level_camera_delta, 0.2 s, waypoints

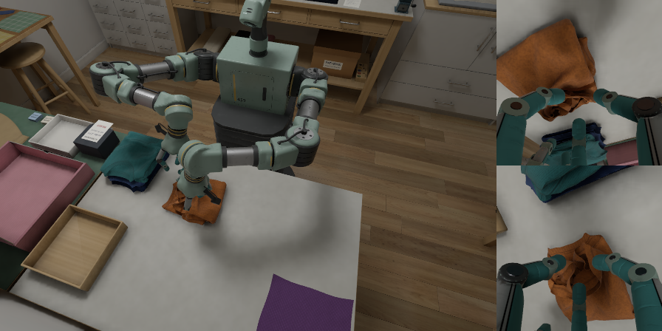R -264 745 536, -24 95 -20, 89 29 35, 37, tips 0 -27 147, 23 13 147, -23 13 146. L -188 738 410, -25 96 7, -16 3 -99, 40, tips 0 28 146, 24 -14 147, -24 -14 147. Base. Camera 863, 0 81 59, 100 0 0

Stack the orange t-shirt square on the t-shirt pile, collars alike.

R495492494504486499501t500500500i500500500m500500500 L540503503504493502501t500500500i500500500m499500500 B500500500
